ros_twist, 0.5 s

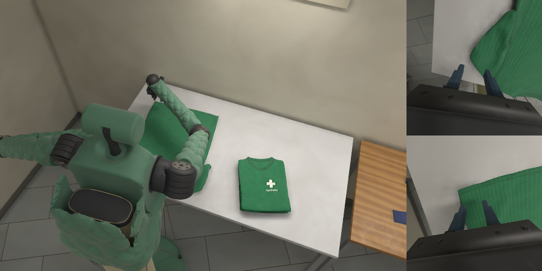R 889 191 913, 19 0 -98, 1 -100 1, 38. L 390 296 909, 0 0 -100, 0 -100 0, 46. Base. Camera -559 -487 2609, 58 14 -80, 27 -96 2

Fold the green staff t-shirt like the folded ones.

right_twist: {linear: {x: 0.034, y: 0.054, z: -0.006}, angular: {x: 0.00, y: -0.01, z: 0.00}}
right_gripper: {position: 0.038}
left_twist: {linear: {x: -0.004, y: -0.002, z: -0.005}, angular: {x: 0.00, y: 0.00, z: 0.01}}
left_gripper: {position: 0.046}
cmd_vel: {linear: {x: 0.000, y: 0.000}, angular: {z: 0.000}}
